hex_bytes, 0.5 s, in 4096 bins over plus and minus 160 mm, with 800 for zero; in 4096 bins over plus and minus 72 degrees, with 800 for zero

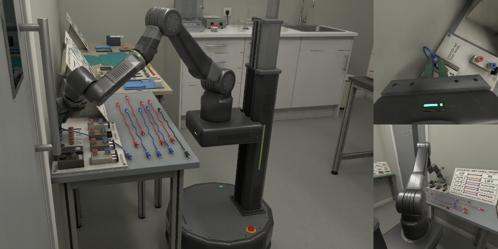R -438 503 1243, -48 78 39, 62 0 78, 11. Base. Camera 590, 1 38 93, 100 -4 0

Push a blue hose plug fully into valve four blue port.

7C67617D8800800800FF8800800800
